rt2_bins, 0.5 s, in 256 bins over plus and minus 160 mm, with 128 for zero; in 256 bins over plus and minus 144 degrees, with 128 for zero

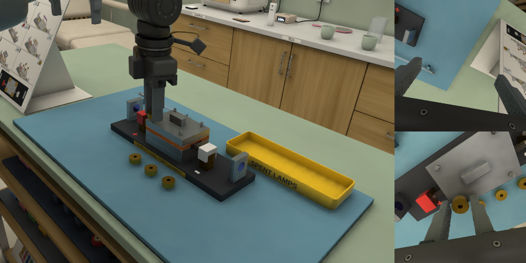R 573 -182 952, 0 0 -100, -54 -84 0, 29. L 626 70 1098, 0 0 -100, 0 100 0, 110. Camera 50 -554 1258, 78 40 -48, 49 -87 7

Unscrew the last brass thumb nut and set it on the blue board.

0 128 128 128 128 128 154 218 128 128 128 128 128 128 0
